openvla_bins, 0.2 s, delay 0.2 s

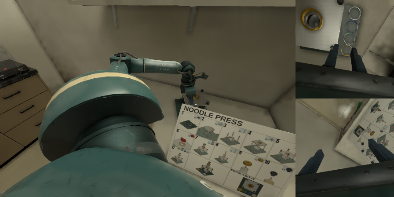R 383 181 140, 0 75 66, -40 -61 69, 110. L 252 13 629, 33 73 60, -10 66 -75, 30. Base. Head 66 42. Camera 588, 0 -75 -66

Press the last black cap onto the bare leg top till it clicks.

128 128 128 128 128 128 255 94 138 130 129 122 121 71 128 128 128 128 128
